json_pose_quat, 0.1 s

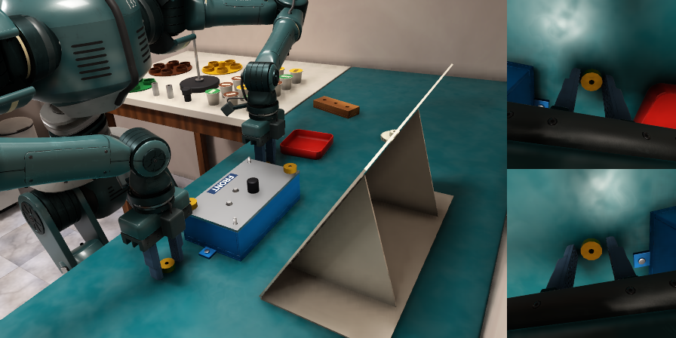R 363 -186 15, -1 0 -100, 0 100 0, 40. L 335 184 15, 0 0 -100, 1 100 0, 31. Base. Camera 806 -548 487, -50 72 -49, 84 54 -7
{"right": {"position": [0.363, -0.186, 0.015], "rotation": [0.007, -0.002, -1.000, -0.002], "gripper": 0.040}, "left": {"position": [0.335, 0.184, 0.015], "rotation": [0.001, 0.003, 1.000, 0.001], "gripper": 0.031}, "base": [0.000, 0.000, 0.000]}

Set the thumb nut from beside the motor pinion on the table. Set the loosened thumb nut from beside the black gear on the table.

{"left": {"gripper": 0.041}}
